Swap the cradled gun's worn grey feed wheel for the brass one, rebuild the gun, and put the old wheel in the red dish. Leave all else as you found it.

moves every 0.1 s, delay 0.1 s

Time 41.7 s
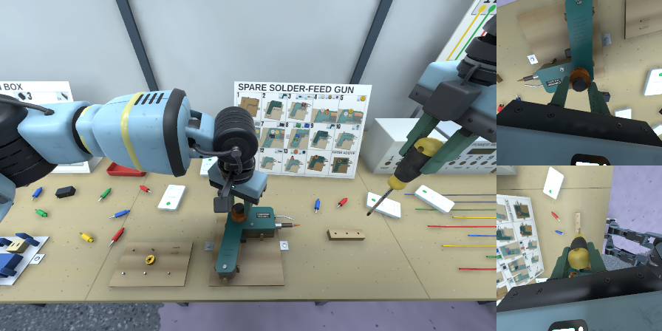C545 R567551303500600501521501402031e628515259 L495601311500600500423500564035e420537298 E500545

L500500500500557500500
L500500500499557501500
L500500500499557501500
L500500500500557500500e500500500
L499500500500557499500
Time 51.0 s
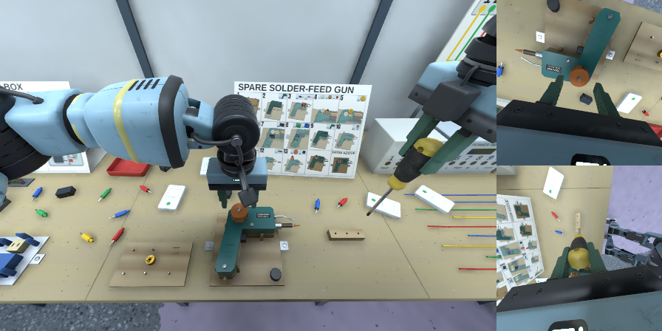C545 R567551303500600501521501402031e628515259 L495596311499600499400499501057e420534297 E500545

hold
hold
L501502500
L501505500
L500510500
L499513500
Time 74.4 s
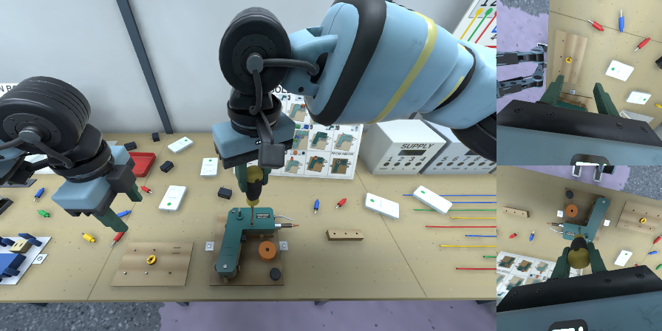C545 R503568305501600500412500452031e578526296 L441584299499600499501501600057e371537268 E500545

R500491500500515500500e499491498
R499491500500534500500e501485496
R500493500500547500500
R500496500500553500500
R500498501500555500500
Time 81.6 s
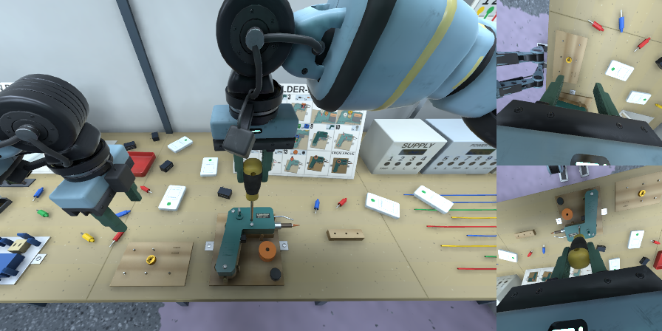C545 R503563305500600500402500518031e578520295 L441584298499600499501501600057e371537268 E500545

R500500501500556500500e502488496
R500500500500556500500
R500499500500557500500
R501500501500556500500e501487495
R501500501501556500500
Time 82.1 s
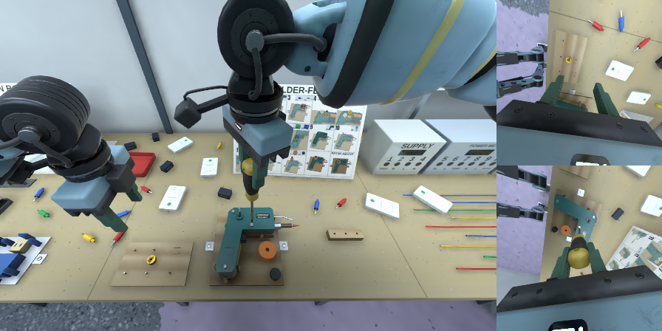C545 R503564306499600500470500595031e579514293 L441584299499600499501501600057e371537268 E500545

R500499500501556500500
R500499500500557500500e499486494
R500500500500557501500
R501500500500556500500
R501500500500556500500e497483492
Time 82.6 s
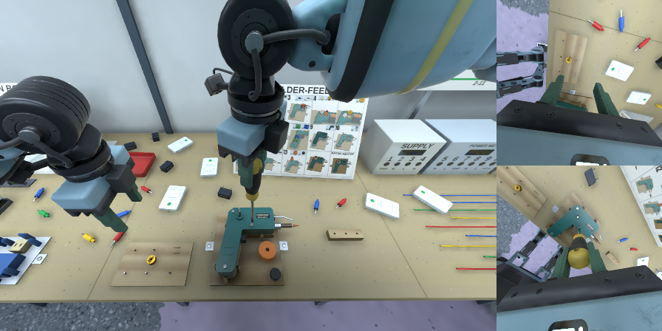C545 R503564306499600502570499571031e579507289 L441584299499600499501501600057e371537268 E500545

R500499500500557500500
R501499500500556500500
R501500500500556500500
R500500500500555500500e494482489
R500499500500550500500
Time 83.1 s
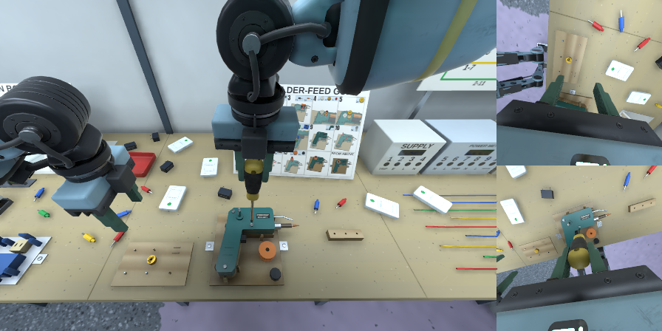C545 R503564306500600502596501473031e576498284 L441584299499600499501501600057e371537268 E500545

R500499500500538500500e498496498
R500499500500524500500
R501500500500512500500e501503502
hold
hold
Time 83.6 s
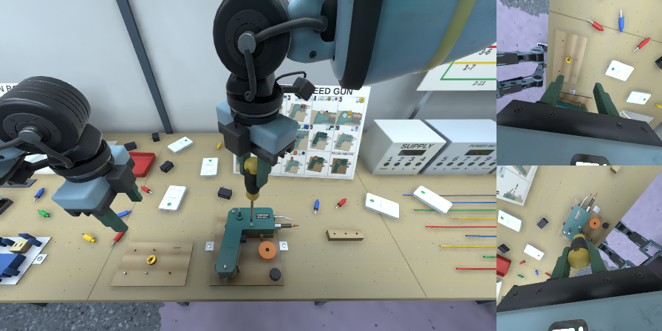C545 R503564306501600502570501429031e576497284 L441584299499600499501501600057e371537268 E500545

hold
R500500500
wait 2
R500502500
R500504500
R500507500
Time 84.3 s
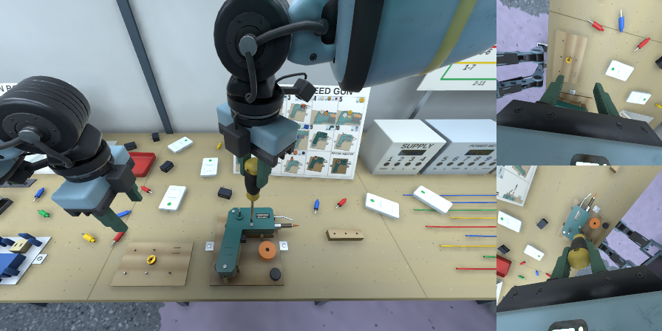C545 R503564306501600502570501429031e576497284 L441584299499600499501501600057e371537268 E500545

R500509500500499500500
R500508500500493500500
R500505500500485500500
R499502500500471500500
R499501500500458500500
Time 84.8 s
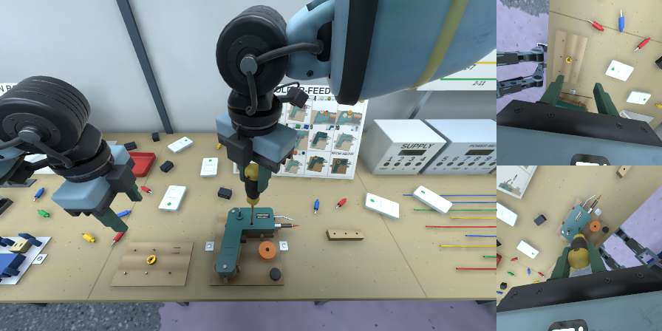C545 R503568306501600503586500449031e576501286 L441584299499600499501501600057e371537268 E500545

R499502500499450500500
R500502500499446500500e505515507
R500502499499444500500
R500502499499444500500
R500502499499443500500e504516507
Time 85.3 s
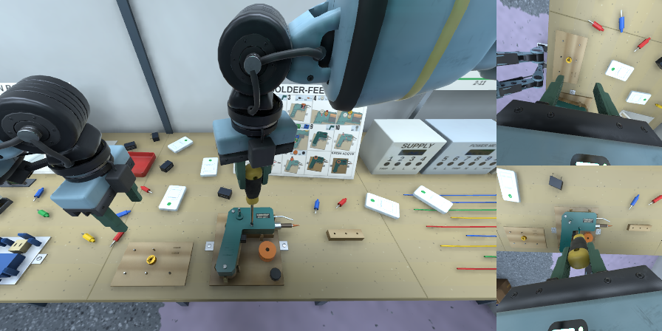C545 R503567306499600503589499546031e578509290 L441584299499600499501501600057e371537268 E500545

R500502500499443500500
R500502499499444500500
R500502499499444499500e501513505
R500502499499443499500
R501502499499443499500
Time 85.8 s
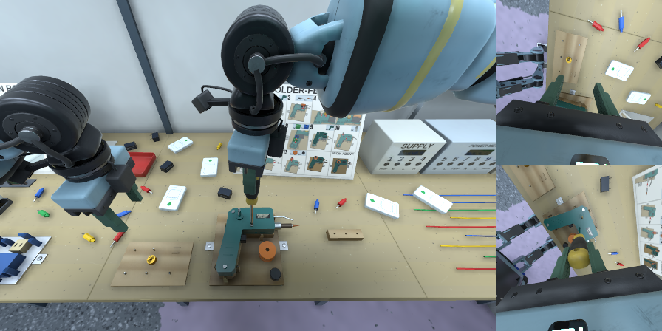C545 R503567306498600501501499600031e579516293 L441584299500600499501501600057e372537268 E500545

R501502499500444500500e500512504
R501502500500444500500
R500502500500444499500
R500502500500444499500
R500502500500443500500e498510503
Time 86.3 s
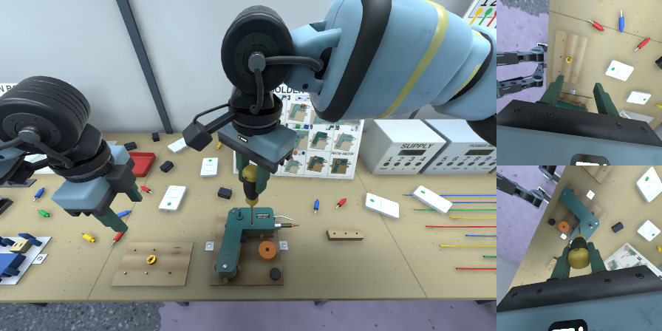C545 R503567306499600500413499549031e579523295 L441584299499600499501501600057e372537268 E500545

R501502500500443500500
R500502500500445500500
R500501500500447500500e498507502
R500500501500457500500
R500498500500472501500
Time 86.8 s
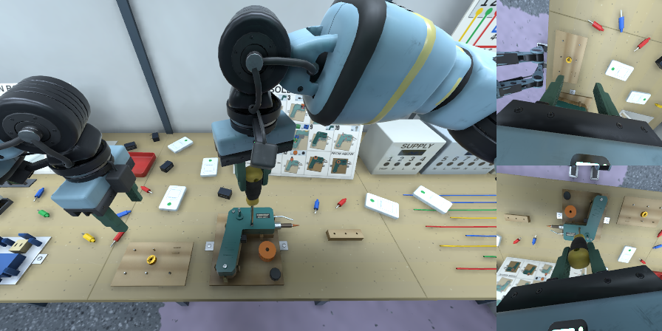C545 R503567306501600500411501455031e578527297 L441584299499600499501501600057e371537268 E500545

R500495500500494501500
R499491500500515500500
R499491500500535500500
R500494500500548500500e503486496
R500496500500553500500
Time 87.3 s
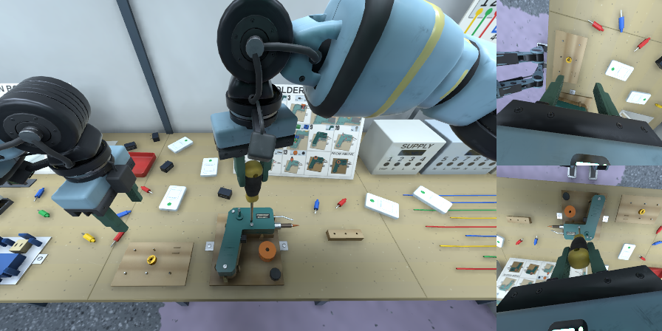C545 R503564305500600500400500491031e578523296 L441584299500600499501501600057e372537268 E500545

R500497500500555500500
R499499501500556500500
R500500501500556500500
R500500500500556500500e502486495
R500500500500556500500
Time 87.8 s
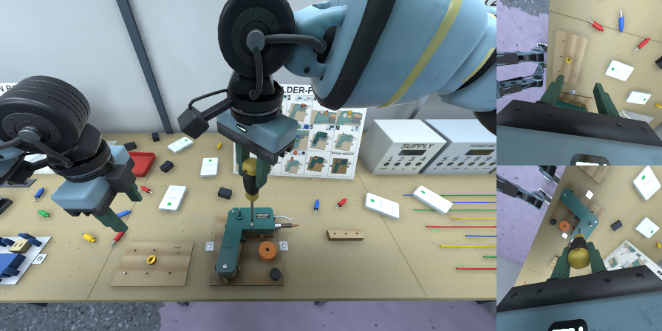C545 R503564306499600500443499582031e579517293 L441584299499600499501501600057e371537268 E500545

R500499501500556500500
R500499501501556500500
R500500500501556500500e500485494
R500500500500556500500
R501499501500556500500
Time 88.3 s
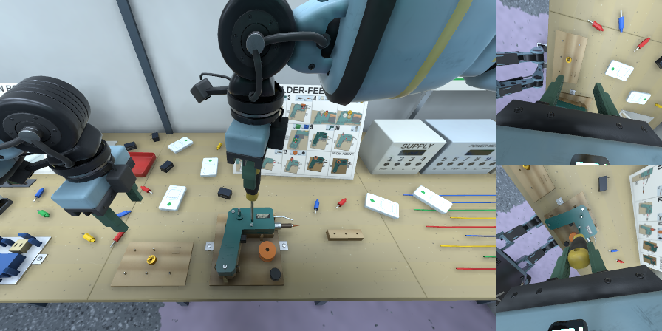C545 R503564306499600502545499589031e579510291 L441584299499600499501501600057e371537268 E500545

R501500500500557500500e499484492
R500500500500556500500
R500499500500556500500
R501499500500556500500
R501500500500556500500e496482490
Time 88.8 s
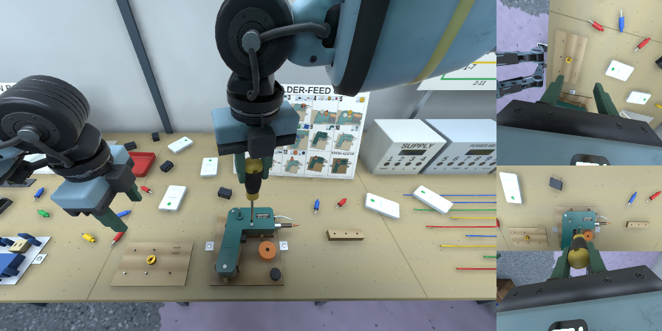C545 R503563306500600502600500502031e577502287 L441584299499600499501501600057e371537268 E500545

R500500500500556500500
R500499500501555500500
R500499500500554500500
R501499499500550500500
R500500499500537500500e498495497
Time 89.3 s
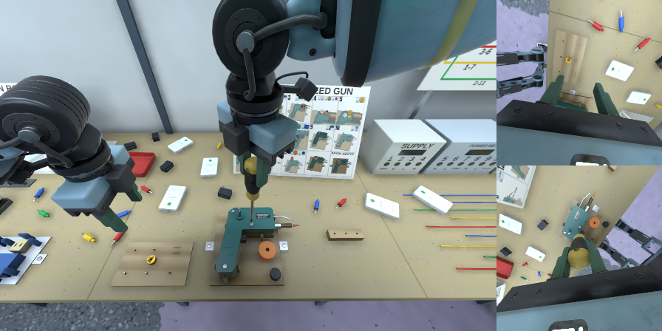C545 R503563306501600502553501415031e574493281 L441584299499600499501501600057e371537268 E500545

R500500500500524500500
R500500501500512500500
Re501502501
hold
hold
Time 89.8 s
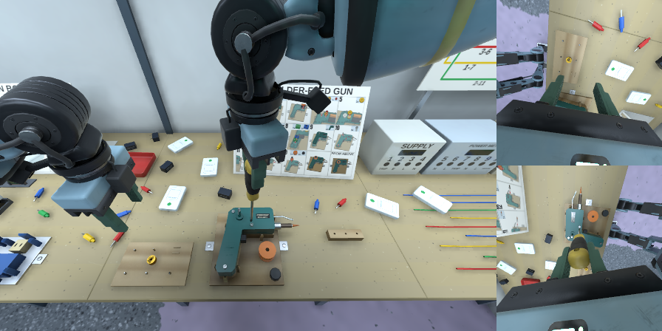C545 R503564306501600501533501406031e574493282 L441584299499600499501501600057e371537268 E500545

hold
R500501500
R500504500
R500508499
R500509499500499500500
R500507500500492500500
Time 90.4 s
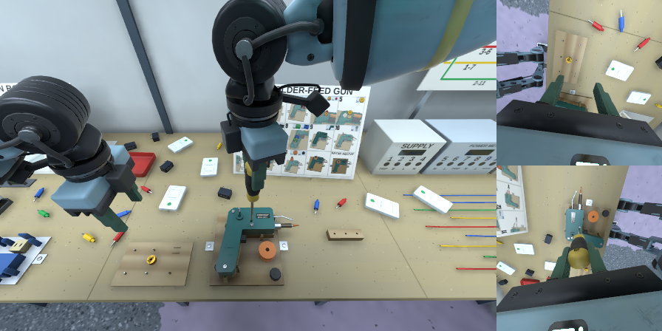C545 R503566306501600501533501406031e574494282 L441584299499600499501501600057e371537268 E500545

R500505501500483500500
R500503501500469500500
R499501500500457501500
R500501500500448501500
R499501500499444500500
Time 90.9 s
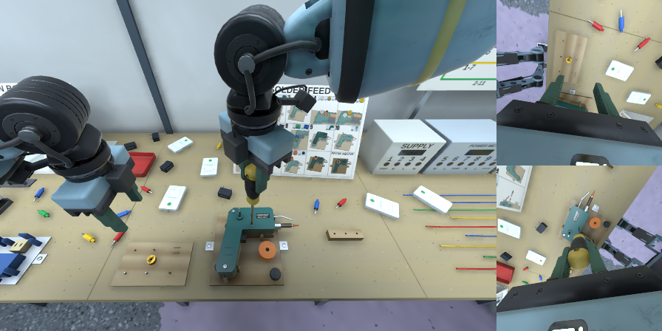C545 R503567306501600503578501437031e576501286 L441584299499600499501501600057e371537268 E500545

R499502500499443500500e505516508
R499502500499443500500
R500502500499443500500
R500502500499442500500
R500502500499442500500e503514506
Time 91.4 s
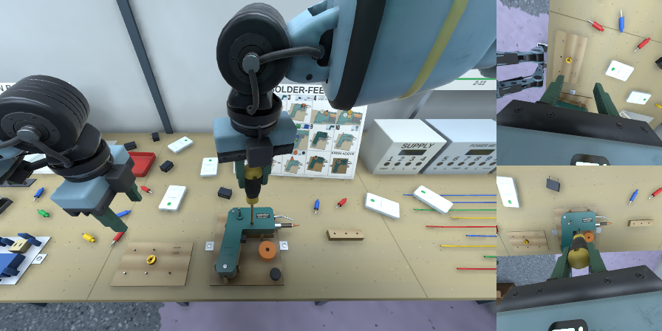C545 R503567306500600503592499539031e578509290 L441584299499600499501501600057e372537268 E500545

R500502499499443500500
R500502499499443500500
R500502499499443500500
R500502500499443500500e500513505
R500502500500442500500
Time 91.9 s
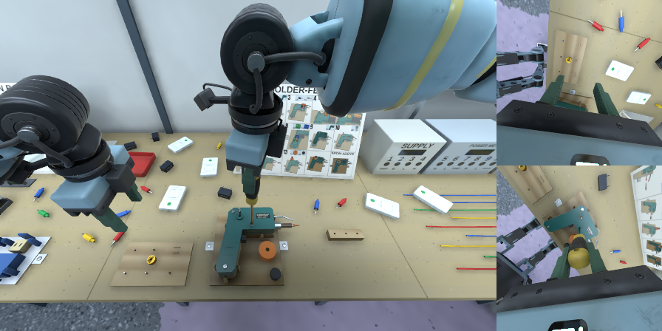C545 R503567306498600501508499600031e579517293 L441584299499600499501501600057e371537268 E500545

R500502499500442500500
R500502499500443500500
R500502500500443500500e498509503
R500502500500442500500
R500502500500443500500
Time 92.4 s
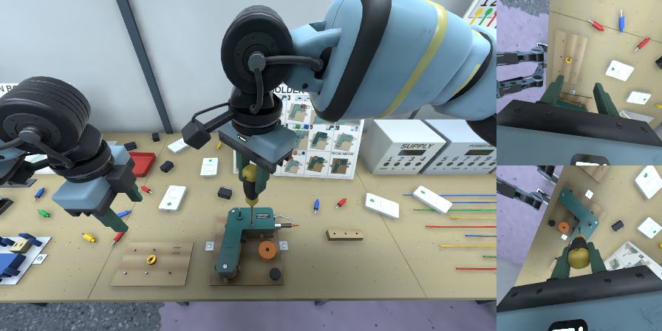C545 R503567306499600500415499552031e579523295 L441584299499600499501501600057e371537268 E500545

R500502500500443500500
R500502500500443500500
R500502500500443500500e498508502
R500502500500444501500
R500502500500448501500
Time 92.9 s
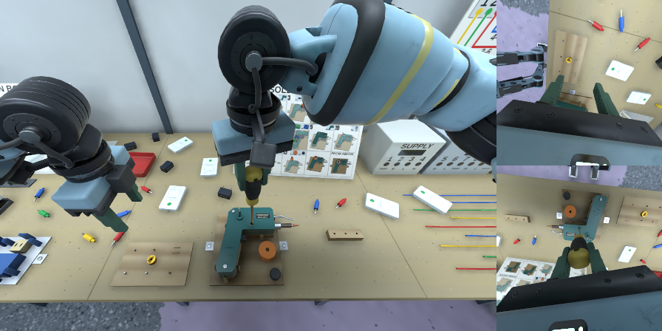C545 R503567306501600500414501449031e577528297 L441584299499600499501501600057e371537268 E500545

R500502500500461501500
R499502500500475501500
R499502500500488500500
R499502500500496500500
R499502500500499501500
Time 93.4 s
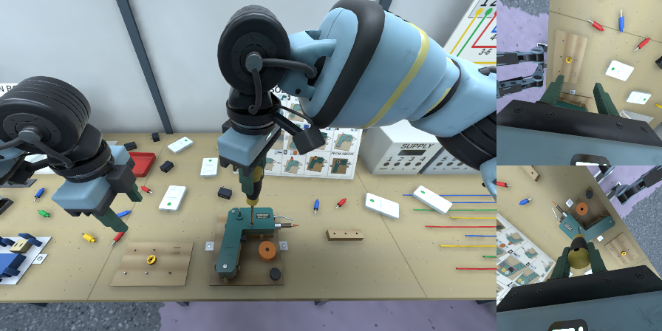C545 R503567306502600501451501413031e577530297 L441584299499600499501501600057e371537268 E500545

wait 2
R499501500
hold
R499499500
R499497500500502501500
R499494499500508501500e501492499
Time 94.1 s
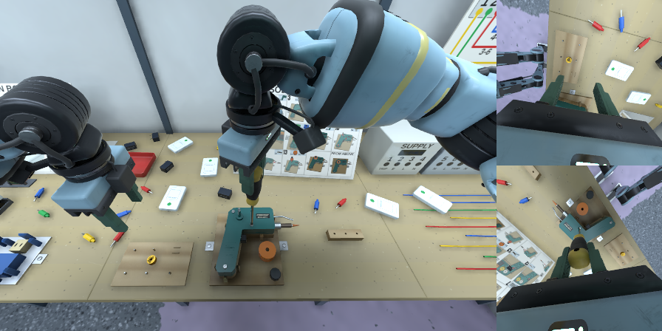C545 R503567306502600501451501413031e577530297 L441584299499600499501501600057e371537268 E500545

R499493499500516501500
R499494498500531500500
R498496496500545500500e499486497
R496497494500551500500e500476494
R495497493500553500500e500478494
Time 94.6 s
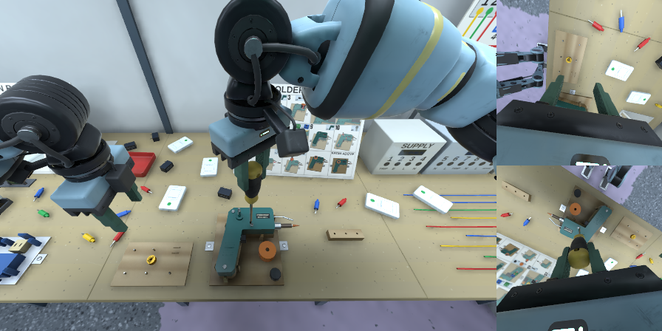C545 R502564304501600500413501452031e577522295 L441584299499600499501501600057e371537268 E500545

R494497492500552500500e498489497
R494497491500550501500
R493497490500550500500
R492497488500552500500
R491498487500554500500e495482494
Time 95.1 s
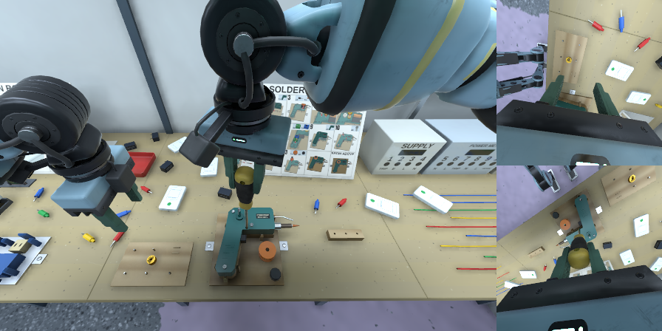C545 R498563299500600500411500546031e575515293 L441584299499600499501501600057e371537268 E500545

R492498487500555500500e495481493
R491498487500555500500e493480492
R491499486500554501500
R491500486500555500500
R492500487500555500500
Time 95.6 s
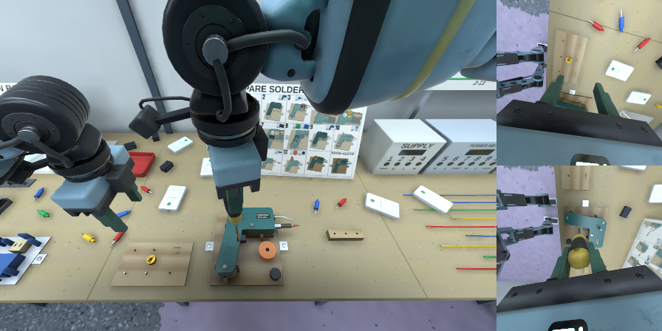C545 R494562292498600501495499600031e571504289 L441584299499600499501501600057e372537268 E500545

R492500488500555500500e490478488
R493501488500556500500e489475485
R493501489500557500500e488476484
R494501491500557500500e489478484
R495502492500557500500e489478483
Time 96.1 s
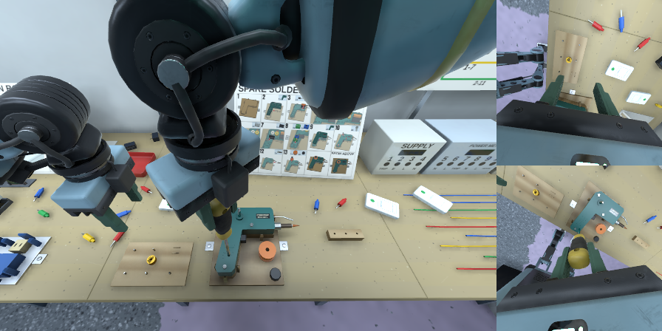C545 R490563286499600502579499561031e566494283 L441584299499600499501501600057e371537268 E500545

R497502494500555500500
R498502496500550500500
R499502498500538500500e496495495
R499501498500524500500e501505505
R500500500500511500500
